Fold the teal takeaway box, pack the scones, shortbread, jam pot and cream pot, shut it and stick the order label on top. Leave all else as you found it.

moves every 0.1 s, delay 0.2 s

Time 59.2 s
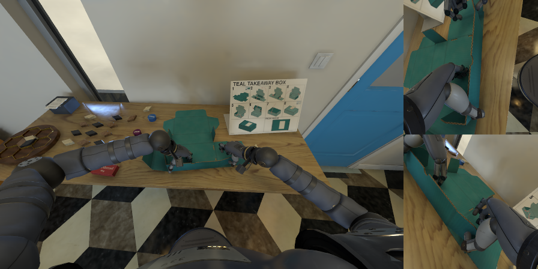C549 R529643338477597512441476577029t517517607i516577607m506544574r490540566l479539560e614608260 L475645327478596482427471438096t516507623i521394624m504393625r488393622l472396602e395584288 E494549

R483498513503478498500
R480499510503477499500
R479499508503477499500t499501499 Lm500498501
R476499504503477500500
R474500500502478501500
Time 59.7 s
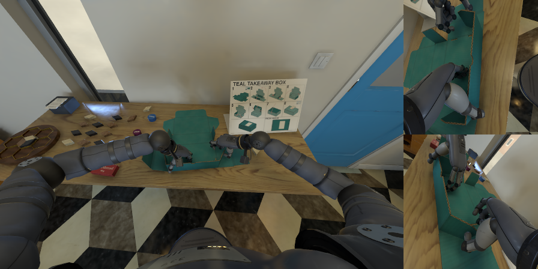C549 R520642344477597509414476544029t516516607i516577607m506544574r490540566l479539560e612602277 L475645327478596482427471438096t516507623i521394624m504393625r488393622l472396602e395584288 E494549

R474500496502479505500
R475499491502479509500
R478499487501480510500
R480499485500481510500
R485501485499484507500
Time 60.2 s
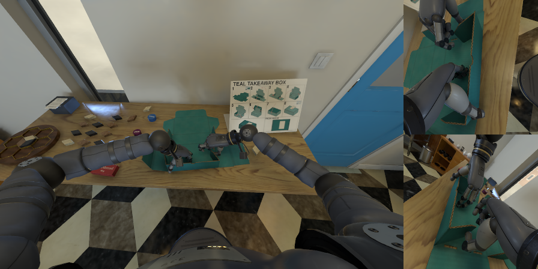C549 R506640341466594502406466505028t515517606i516577607m506544574r490540566l479539560e602605286 L475645327478596482427471438096t516507623i521394624m504393625r488393622l472396602e395584288 E494549

R489502486499489503500t501499500 Lm499499501
R492502487500492501500
R494502489500493500500 Lm499499502
R499502497499497499500
R503501508500503499500
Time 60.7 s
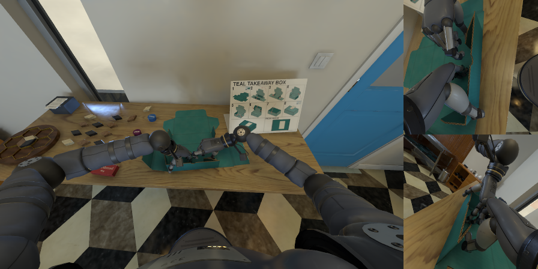C549 R500640332459591493411458483028t516517607i516577607m506544574r490540566l479539560e596608287 L475645327477596482427471438096t516507623i521394624m504393625r488393622l472396602e395584288 E494549

R510501519500512497500
R516501526500519494500 Lm500499502
R520501524500521492500
R521500519500519491500
R521493511499512490500
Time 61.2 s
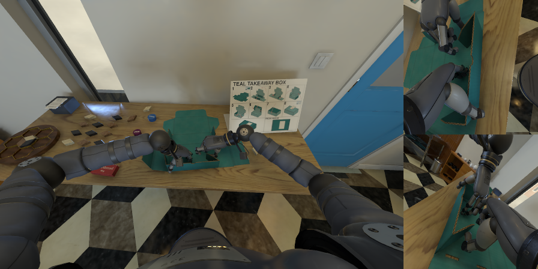C549 R505640339464593499407464500029t516517607i516577607m506544574r490540566l479539560e598607287 L475645327478596482427471438096t516507623i521394624m504393625r488393622l472396602e395584288 E494549

R520484504499504491500
R516477498500496494500
R511475495500491496500
R506484497499493498500
Lm500499501
